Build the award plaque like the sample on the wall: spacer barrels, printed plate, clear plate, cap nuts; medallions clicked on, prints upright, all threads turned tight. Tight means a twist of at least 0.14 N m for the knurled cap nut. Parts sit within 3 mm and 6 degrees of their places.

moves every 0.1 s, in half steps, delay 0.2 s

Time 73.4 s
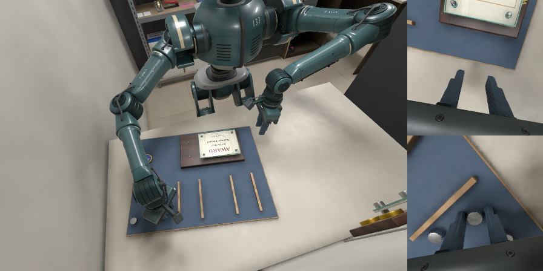C554 R456668290501600500459500409021e427606359 L550649364490599491494508599035e621569396

R500498500 L595494533512500489500
R500478500 L576494527507500490500
R503456503 L555496520504500493500
R517450520 L528498509504500496500e508490514
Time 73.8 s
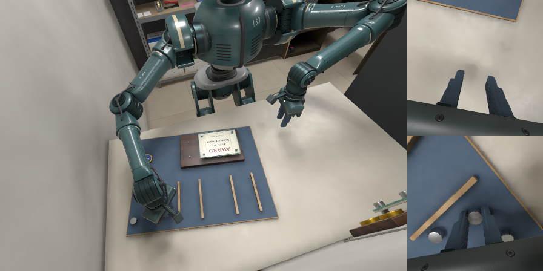C554 R456667290501600500459500409021e427605359 L571647371497600498494502600035e634568408

R533458540 L510500502e500492503
R547474560
R555484572 L500500500
R561488578
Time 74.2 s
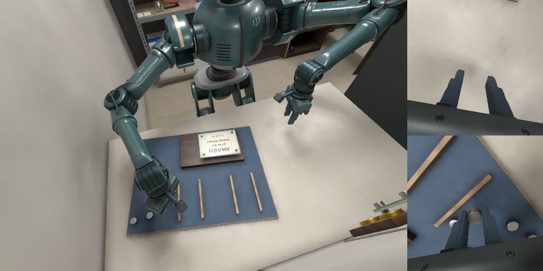C554 R462658296501600499459500409021e424603361 L575647372499600500494500600035e635567410

R562490576
R562490576
R559488576
R561488578
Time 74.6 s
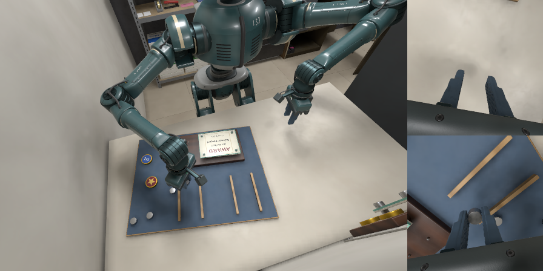C554 R477655315500600499459500409021e419603364 L575647372499600500494500600035e635567410

R562490576e513500490
R562492576
R562494576
R562496576
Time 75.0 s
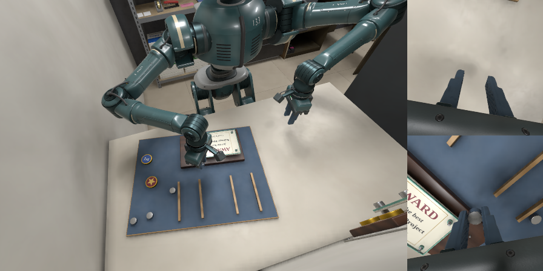C554 R489653330500600499459500409021e421603363 L575647372499600500494500600035e635567410

R562498576
R559496576
R561494578
R562494576
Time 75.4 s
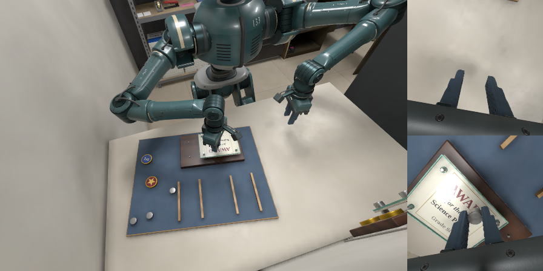C554 R503652347500600500459500409021e428606359 L575647372499600500494500600035e635567410

R558494572
R547494558e554494479
R532496539e537478481
R517498520e520484489
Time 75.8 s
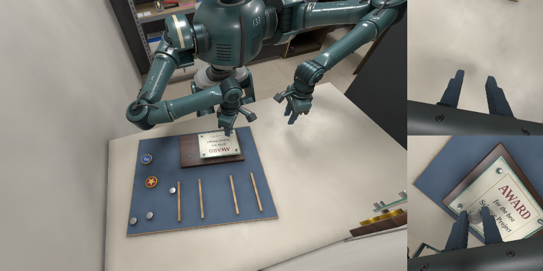C554 R517651365500600500459500409021e444609352 L575647372499600500494500600035e635567410

hold
hold
hold
R500508500
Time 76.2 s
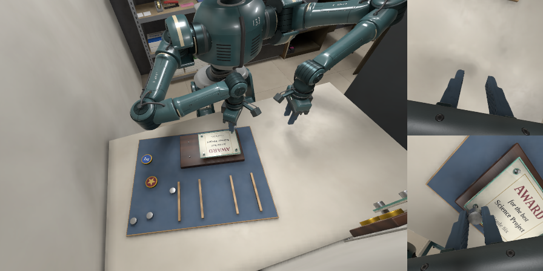C554 R519650367500600500459500409021e446607351 L575647372499600500494500600035e635567410

R499516501
R497518500
R499518499
R500514500
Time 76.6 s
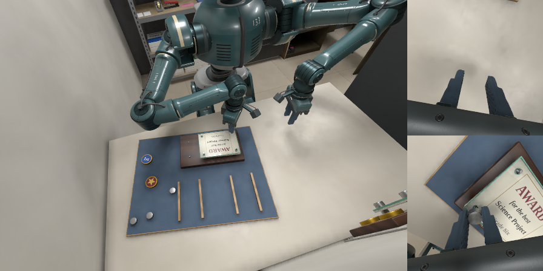C554 R519653367500600500459500409021e446608351 L575647372499600500494500600035e635567410

R501510499
R500508500
R500508500
R500508500
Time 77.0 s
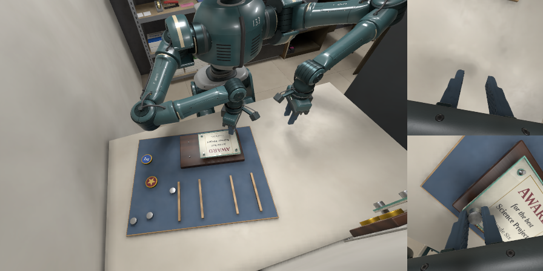C554 R519656367500600500459500409021e445609352 L575647372499600500494500600035e635567410

R500508500
hold
R500502500
hold
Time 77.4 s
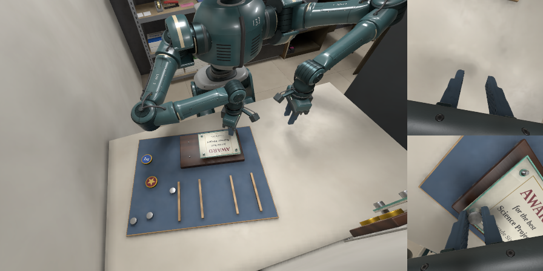C554 R519657367501600500459500409021e445610352 L575647372499600500494500600035e635567410

hold
R500502500500500500511
hold
hold
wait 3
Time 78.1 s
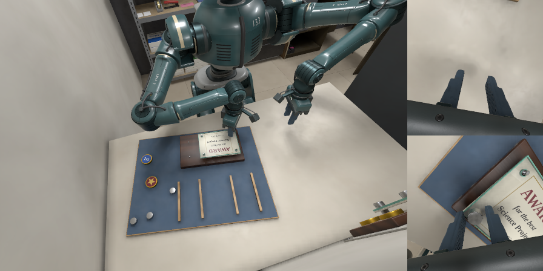C554 R519657367500600500459500409032e445610352 L575647372499600500494500600035e635567410

R500490500
R500472500
R488464487500496500503
R465472464500488500500
R445484445500482500500
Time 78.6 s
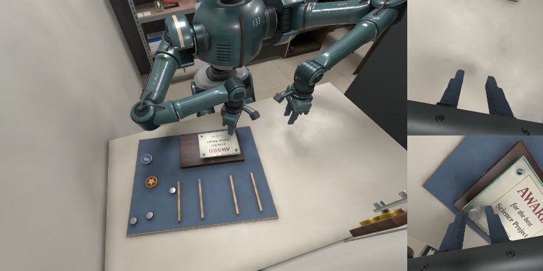C554 R518652366501600500460500408033e444607352 L575647372499600500494500600035e635567410

R432496432500480500500
R425502425500478500500
R424502423500478500500
R425500425500478500500
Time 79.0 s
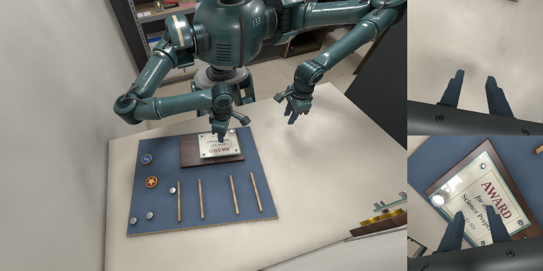C554 R503651352501600500474500403035e428603358 L575647372499600500494500600035e635567410

R427500426501476501500
R425500425500476500500
R427500426499476501500
R424506426499476501500
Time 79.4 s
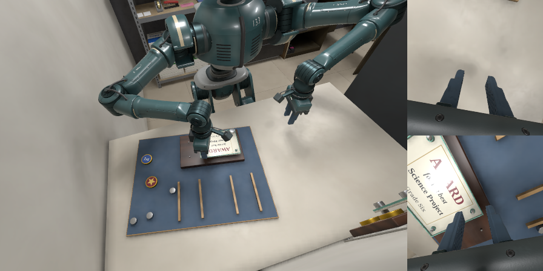C554 R489651337501600501489501401035e419600363 L575647372499600500494500600035e635567410

R427514426500478500500
R427522426500478500500
R429528429499478501500
R436526436499480501500e500498500
